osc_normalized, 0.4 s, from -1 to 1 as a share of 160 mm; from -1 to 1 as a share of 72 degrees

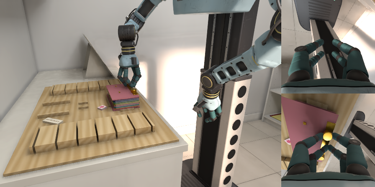R 320 -144 876, -1 7 -100, -100 -10 0, 16, tips 19 -17 129, 19 15 130, -19 4 130, -19 -4 131. L 74 86 760, -31 -35 -88, 22 -93 29, 19, tips 19 18 131, 19 -18 131, -19 -18 131, -19 18 131. Base. Camera 666 633 1140, -43 -84 -34, -89 46 -2

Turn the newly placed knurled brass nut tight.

[0.022, 0.000, -0.004, -0.002, -0.001, -0.143, 0.98, 0.000, 0.000, 0.000, 0.000, 0.000, 0.000, 0.000, 0.000, 0.000, 0.000, 0.000, 0.000, 0.000, 0.000, 0.000, 0.000, 0.000, 0.000, 0.64, 0.000, 0.000, 0.000, 0.000, 0.000, 0.000, 0.000, 0.000, 0.000, 0.000, 0.000, 0.000, 0.000, 0.000, 0.000]
